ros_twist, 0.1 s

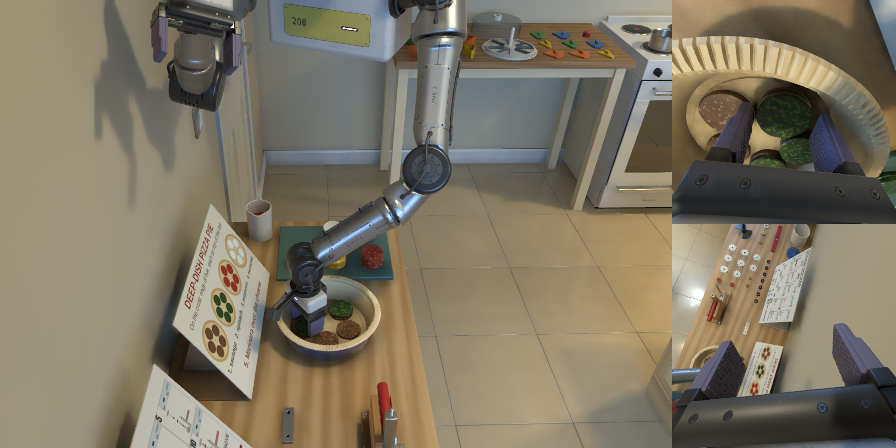R 609 22 727, 64 31 -70, 69 -63 35, 94. L 427 98 42, -1 0 -100, -50 -87 0, 61. Base. Camera 1296 525 1044, -74 -30 -60, -39 92 1

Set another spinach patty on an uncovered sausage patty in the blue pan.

right_twist: {linear: {x: 0.000, y: 0.000, z: 0.000}, angular: {x: 0.00, y: 0.00, z: 0.00}}
right_gripper: {position: 0.094}
left_twist: {linear: {x: -0.043, y: 0.018, z: 0.176}, angular: {x: 0.00, y: 0.01, z: 0.08}}
left_gripper: {position: 0.061}
cmd_vel: {linear: {x: 0.000, y: 0.000}, angular: {z: 0.00}}
